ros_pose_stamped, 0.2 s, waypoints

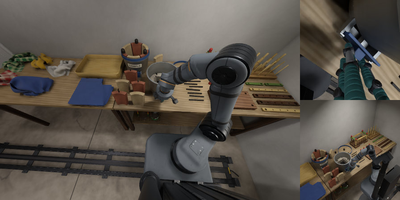R 429 109 51, 31 0 -95, 95 1 31, 28. Base. Camera 10 173 674, 54 3 -84, 6 -100 0
pose: {position: {x: 0.4293, y: 0.1088, z: 0.0506}, orientation: {x: 0.696, y: 0.701, z: 0.111, w: 0.110}}
gripper: {position: 0.0284}
base: {forward: 0.0000, left: 0.0000, turn_left: 0.000}

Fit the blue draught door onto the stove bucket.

pose: {position: {x: 0.4291, y: 0.1089, z: 0.0408}, orientation: {x: 0.695, y: 0.701, z: 0.112, w: 0.111}}
gripper: {position: 0.0000}
base: {forward: 0.0000, left: -0.0002, turn_left: 0.000}
